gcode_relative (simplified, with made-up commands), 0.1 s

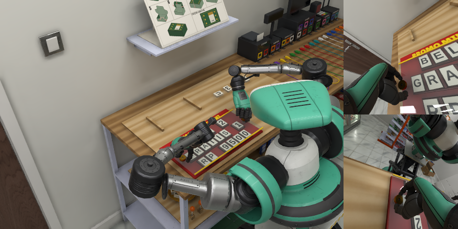R 453 -240 890, 1 1 -100, -92 39 0, 13, tips 15 27 123, 16 66 124, 6 43 72, -10 40 64, -21 39 59. L 453 139 889, 0 1 -100, -95 -30 -1, 20, tips 15 -23 124, 15 -71 126, 6 -43 75, -10 -40 66, -21 -39 59. Base. Camera -317 776 1898, 62 -48 -62, -64 -77 -5

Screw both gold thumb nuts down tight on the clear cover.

T1 G91 G1 X0.0 Y0.0 Z0.0 A0.0 B0.0 C0.0 S20.9
T1 M100 (thumb) -0.9 -1.7 0.3
T2 G91 G1 X0.0 Y0.0 Z0.0 A0.0 B0.0 C0.0 S21.1
